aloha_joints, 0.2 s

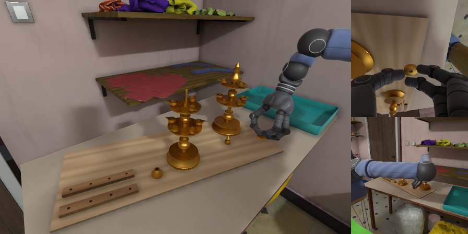R joints 124 82 -122 118 -75 25 -40, 566 -462 85, -1 41 -91, -98 17 9, 12, tips 0 -22 159, 15 25 162, -15 0 157. Torso joints 569. Camera 282 136 478, 73 -48 -49, -55 -84 2
[2.170, 1.423, -2.131, 2.062, -1.311, 0.434, -0.694, 0.08, 0.000, -0.022, 0.159, 0.015, 0.025, 0.162, -0.015, 0.000, 0.157, 0.569]

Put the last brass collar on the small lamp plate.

[2.194, 1.351, -2.119, 2.086, -1.290, 0.482, -0.636, 0.00, 0.000, -0.014, 0.155, 0.015, 0.012, 0.157, -0.015, 0.001, 0.157, 0.570]
